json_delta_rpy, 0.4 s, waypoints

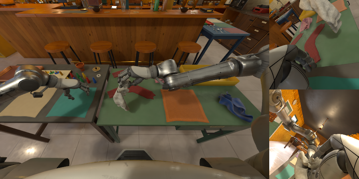R 441 58 1059, -7 69 -72, -7 72 69, 6, tips 17 43 133, 25 63 135, 6 66 135, -11 61 131. L 461 343 940, 0 0 -100, -50 87 0, 69, tips 12 -8 134, 25 -94 135, 7 -93 135, -11 -94 131. Base. Head 0 50. Camera 130 2 1397, 64 0 -77, 0 -100 0

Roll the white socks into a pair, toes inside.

{"right": {"position": {"x": 0.8, "y": 9.0, "z": -1.4}, "rotation": {"roll": -4.8, "pitch": -0.7, "yaw": -0.3}, "grip": 0.00, "thumb": {"thumb_x": 0.1, "thumb_y": 3.3, "thumb_z": -1.0}, "index": {"index_x": -0.3, "index_y": -2.2, "index_z": -0.7}, "middle": {"middle_x": 0.0, "middle_y": -1.1, "middle_z": -0.4}, "ring": {"ring_x": 0.0, "ring_y": -0.4, "ring_z": -0.1}}, "left": {"position": {"x": -0.1, "y": -0.2, "z": 0.1}, "thumb": {"thumb_x": -0.2, "thumb_y": 0.4, "thumb_z": -0.1}, "index": {"index_x": 0.0, "index_y": -0.4, "index_z": 0.0}, "middle": {"middle_x": 0.0, "middle_y": 0.1, "middle_z": 0.0}, "ring": {"ring_x": 0.1, "ring_y": -0.4, "ring_z": -0.1}}, "base": {"forward": 0.0, "left": -0.2, "turn_left": 0.0}}
